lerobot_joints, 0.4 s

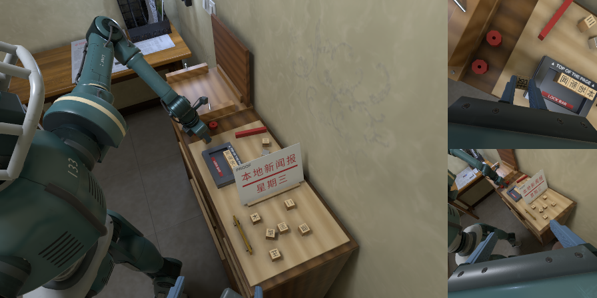R joints 71 42 -41 101 -65 89 -28, 429 -96 1230, -10 76 -64, 99 5 -10, 110. L joints 42 114 -89 128 -135 41 90, 232 525 915, 24 27 -93, 73 -69 -1, 25. Torso joints 471. Base. Camera 497 -215 1697, -18 65 -74, 98 17 -8
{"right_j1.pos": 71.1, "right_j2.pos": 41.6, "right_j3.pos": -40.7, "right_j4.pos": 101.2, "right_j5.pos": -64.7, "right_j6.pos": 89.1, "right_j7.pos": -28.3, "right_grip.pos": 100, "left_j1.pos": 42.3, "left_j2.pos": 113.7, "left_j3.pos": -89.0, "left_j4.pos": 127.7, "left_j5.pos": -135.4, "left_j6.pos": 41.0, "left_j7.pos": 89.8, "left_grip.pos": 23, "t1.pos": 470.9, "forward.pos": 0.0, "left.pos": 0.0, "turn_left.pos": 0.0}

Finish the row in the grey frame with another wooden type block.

{"right_j1.pos": 71.1, "right_j2.pos": 41.6, "right_j3.pos": -40.7, "right_j4.pos": 101.2, "right_j5.pos": -64.7, "right_j6.pos": 89.1, "right_j7.pos": -28.3, "right_grip.pos": 100, "left_j1.pos": 50.9, "left_j2.pos": 108.0, "left_j3.pos": -87.6, "left_j4.pos": 127.9, "left_j5.pos": -132.1, "left_j6.pos": 54.1, "left_j7.pos": 122.5, "left_grip.pos": 0, "t1.pos": 470.9, "forward.pos": 0.1, "left.pos": -0.2, "turn_left.pos": 0.0}
